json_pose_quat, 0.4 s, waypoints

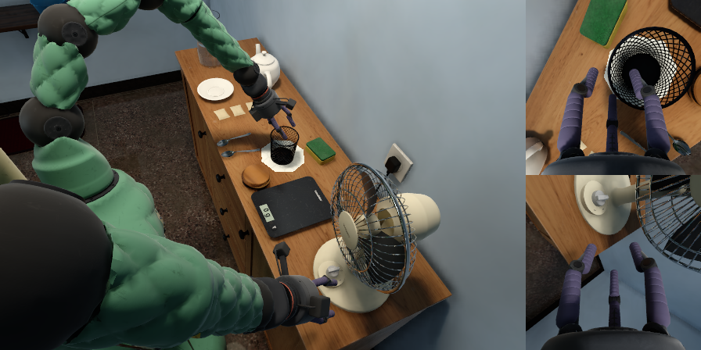R 457 -316 173, 70 4 -72, 67 34 66, 56. L 640 249 84, 47 -29 -84, -47 -88 5, 53. Camera 229 -471 846, 27 57 -78, 92 -38 4
{"right": {"position": [0.457, -0.316, 0.173], "rotation": [0.297, 0.526, 0.763, 0.231], "gripper": 0.056}, "left": {"position": [0.640, 0.249, 0.084], "rotation": [0.090, 0.931, -0.225, 0.272], "gripper": 0.053}}

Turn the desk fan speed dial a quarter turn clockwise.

{"right": {"position": [0.479, -0.315, 0.132], "rotation": [0.237, 0.457, 0.790, 0.334]}, "left": {"position": [0.619, 0.262, 0.141], "rotation": [0.090, 0.931, -0.225, 0.273]}}
